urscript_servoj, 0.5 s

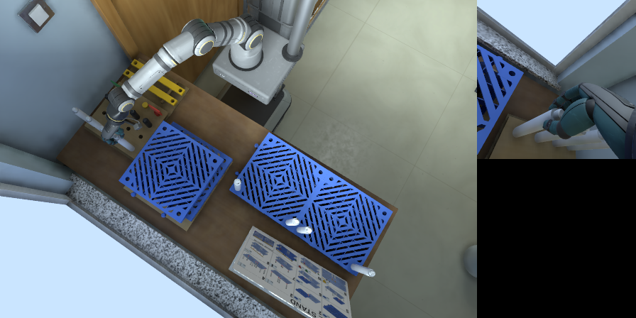R joints 15 44 -4 60 1 39 3, 656 -180 175, 0 0 -100, 94 -35 0, 16, tips 13 25 104, 19 53 105, 3 54 105. Torso joints 503. Base. Camera 675 377 1264, -18 -13 -98, -55 83 -1
servoj([0.2704, 0.7753, -0.0654, 1.0494, 0.0206, 0.6731, 0.0492])
rq_move(204)
set_thumb([0.013, 0.025, 0.104])
set_index([0.019, 0.053, 0.105])
set_middle([0.003, 0.054, 0.105])
set_torso([0.503])
set_base([0.000, 0.000, 0.0000])

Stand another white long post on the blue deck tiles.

servoj([0.2734, 0.7600, -0.0661, 0.9215, 0.0208, 0.8165, 0.0477])
rq_move(251)
set_thumb([0.015, 0.046, 0.096])
set_index([0.017, 0.038, 0.100])
set_middle([0.004, 0.045, 0.101])
set_base([0.000, 0.000, -0.0001])
